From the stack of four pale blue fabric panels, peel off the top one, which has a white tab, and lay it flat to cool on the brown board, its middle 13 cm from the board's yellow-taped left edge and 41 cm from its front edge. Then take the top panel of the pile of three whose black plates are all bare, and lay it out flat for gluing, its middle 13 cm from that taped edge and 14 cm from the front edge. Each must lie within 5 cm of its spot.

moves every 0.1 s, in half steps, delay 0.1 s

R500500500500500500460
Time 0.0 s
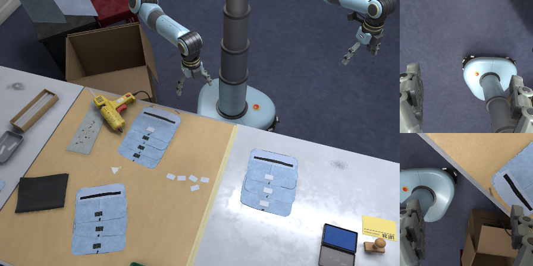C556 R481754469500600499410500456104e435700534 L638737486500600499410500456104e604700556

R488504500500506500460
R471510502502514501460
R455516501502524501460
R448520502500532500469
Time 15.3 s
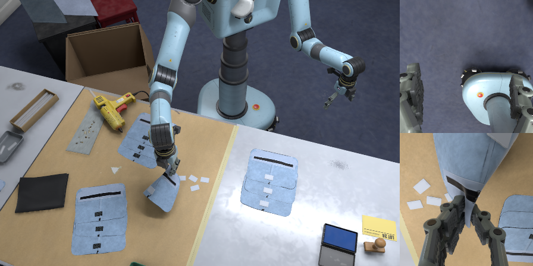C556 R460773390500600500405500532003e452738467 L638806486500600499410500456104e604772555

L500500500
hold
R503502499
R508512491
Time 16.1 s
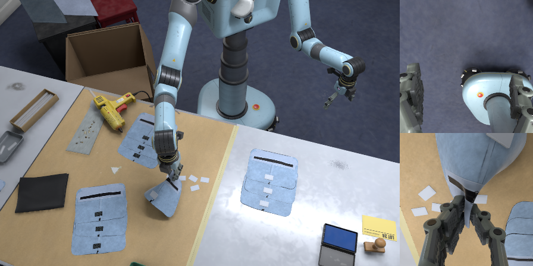C556 R463776386500600500405500532003e457736464 L638806486500600499410500456104e604772555

R519518467
R512524475
R506526482
R501516491
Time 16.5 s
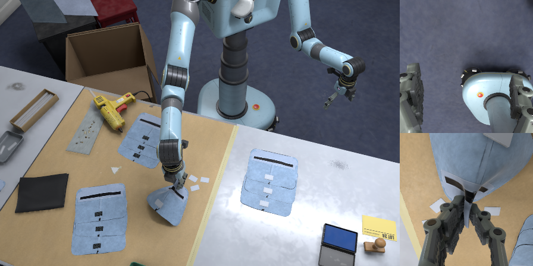C556 R466781379500600500405500533003e466730459 L638806486500600499410500456104e604772555

hold
R500498500500498500500
hold
hold
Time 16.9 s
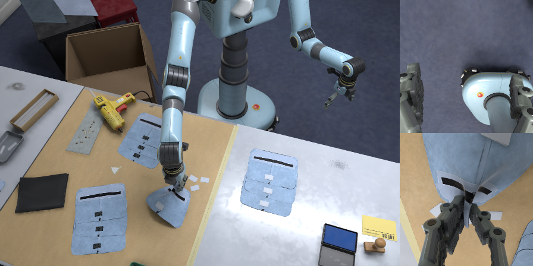C556 R466782379500600500405500532003e466729459 L638806486500600499410500456104e604772555

hold
R501508503
R500518500
R500524500
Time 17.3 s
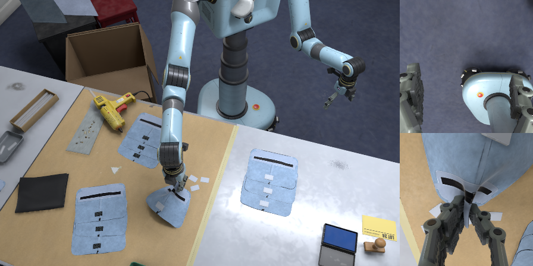C556 R466784379500600500405500532003e467730459 L638806486500600499410500456104e604772555

R500522500499500502515
R499516502
R499510502498500499536
hold
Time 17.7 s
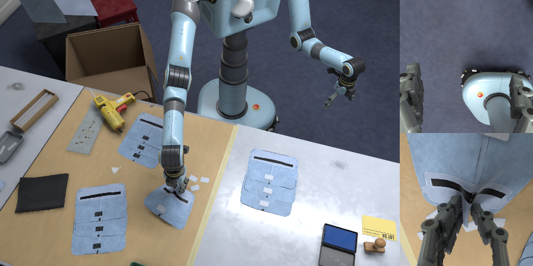C556 R466787379500600500405500532018e467730459 L638806486500600499410500456104e604772555

hold
hold
hold
hold
